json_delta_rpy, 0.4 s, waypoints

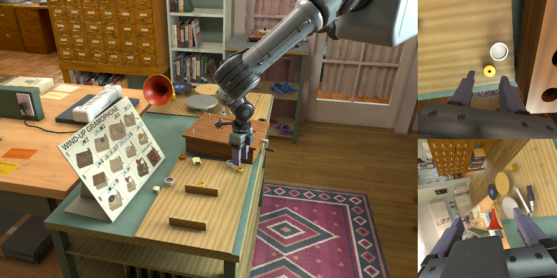R 505 -258 391, 88 -2 -47, -47 -7 -88, 94. L 313 268 68, 0 -1 -100, 16 -99 1, 45. Base. Camera -389 1195 798, 60 -64 -49, -73 -68 -1

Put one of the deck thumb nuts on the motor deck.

{"right": {"position": {"x": 0.0, "y": 0.0, "z": -0.1}}, "left": {"position": {"x": 3.3, "y": -5.3, "z": -43.3}, "rotation": {"roll": 0.5, "pitch": 0.0, "yaw": 0.1}}, "base": {"forward": 0.2, "left": -0.2, "turn_left": 0.0}}
